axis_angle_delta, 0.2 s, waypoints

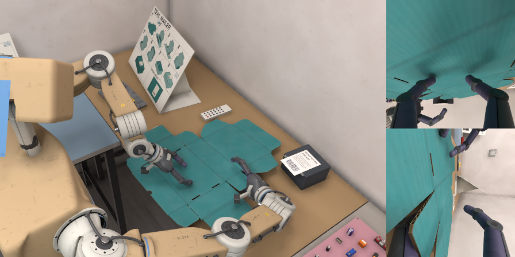R 578 -124 70, 16 96 -24, 7 23 97, 52, tips 0 -35 146, 0 34 147. L 453 -23 48, 60 -27 -75, 40 91 0, 59, tips 0 38 146, 0 -38 146. Base. Camera -59 -659 1019, 47 56 -68, 78 -62 3

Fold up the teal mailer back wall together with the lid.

right position: 0.0 0.0 0.0; gripper: 5.2; thumb: 0.0 0.1 0.0; index: 0.0 0.1 0.0
left position: 0.3 -0.1 -1.5; rotation: -0.90 -0.30 -0.32 0.4; gripper: 5.9; thumb: 0.0 0.1 0.0; index: 0.0 0.0 0.0
base: 0.0 0.0 0.0
